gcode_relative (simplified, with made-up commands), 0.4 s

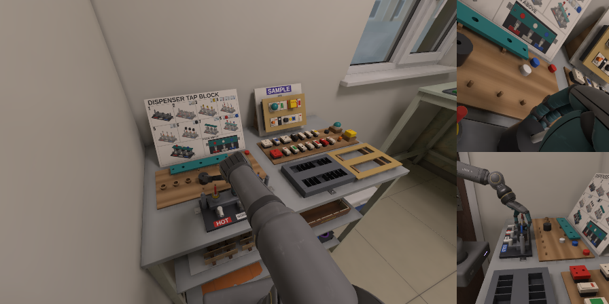R 410 37 73, -1 0 -100, 91 -40 -1, 35, tips 12 15 104, 18 63 105, 3 64 105. Camera 24 142 539, 77 -15 -62, -20 -98 0

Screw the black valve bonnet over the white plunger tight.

G91 G1 X-0.6 Y-0.1 Z-0.9 A0.0 B0.1 C-20.4 S20.8
M100 (thumb) 0.4 -1.1 -0.2
